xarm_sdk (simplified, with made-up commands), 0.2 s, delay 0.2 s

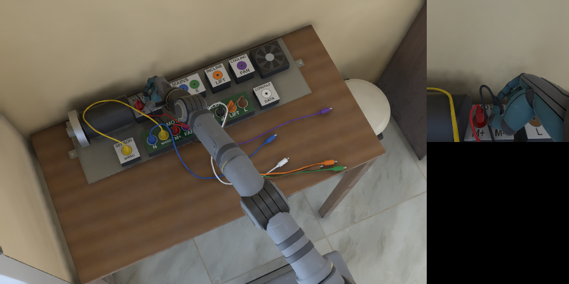R 756 186 75, 23 61 -76, 92 -39 -3, 2, tips 13 28 90, 15 48 92, 5 37 53. Base. Camera 89 265 1424, 32 -13 -94, -41 -91 -1
arm.set_servo_cartesian([755.7, 186.3, 74.7, -177.6, -40.7, 65.4])
arm.set_gripper_position(17)
arm.move_thumb(12.8, 28.2, 90.0)
arm.move_index(15.3, 47.7, 91.5)
arm.move_middle(5.3, 37.2, 53.3)
base.move(0.0, 0.0, 0.0)

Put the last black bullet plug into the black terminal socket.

arm.set_servo_cartesian([750.7, 183.9, 81.3, -172.2, -51.5, 54.0])
arm.set_gripper_position(0)
arm.move_thumb(15.8, 40.1, 84.2)
arm.move_index(18.1, 36.5, 84.6)
arm.move_middle(5.3, 37.4, 53.2)
